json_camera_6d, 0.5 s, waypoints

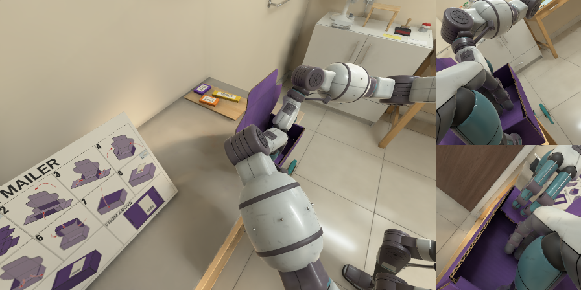R 225 -22 828, -18 62 76, -58 56 -59, 57, tips 19 18 153, 30 95 154, 6 96 154. L 181 43 709, 13 51 85, -59 73 -35, 42, tips 22 -29 152, 30 -90 154, 6 -92 154. Base. Camera 1416, 2 -68 -74
{"right": {"position": [0.225, -0.022, 0.828], "rotation": [0.794, 0.547, -0.265, -0.582, 0.557, -0.593], "gripper": 0.057, "thumb": [0.019, 0.018, 0.153], "index": [0.030, 0.095, 0.154], "middle": [0.006, 0.096, 0.154]}, "left": {"position": [0.181, 0.043, 0.709], "rotation": [0.798, 0.456, -0.393, -0.588, 0.729, -0.349], "gripper": 0.042, "thumb": [0.022, -0.029, 0.152], "index": [0.030, -0.090, 0.154], "middle": [0.006, -0.092, 0.154]}, "base": [0.000, 0.000, 0.000]}

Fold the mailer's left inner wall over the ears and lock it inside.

{"right": {"position": [0.223, -0.007, 0.843], "rotation": [0.796, 0.538, -0.276, -0.573, 0.526, -0.628], "gripper": 0.042, "thumb": [0.028, 0.025, 0.154], "index": [0.030, 0.095, 0.154], "middle": [0.006, 0.096, 0.154]}, "left": {"position": [0.179, 0.044, 0.714], "rotation": [0.799, 0.451, -0.399, -0.592, 0.707, -0.387], "gripper": 0.042, "thumb": [0.021, -0.030, 0.153], "index": [0.030, -0.091, 0.155], "middle": [0.006, -0.090, 0.154]}, "base": [0.000, 0.000, 0.000]}
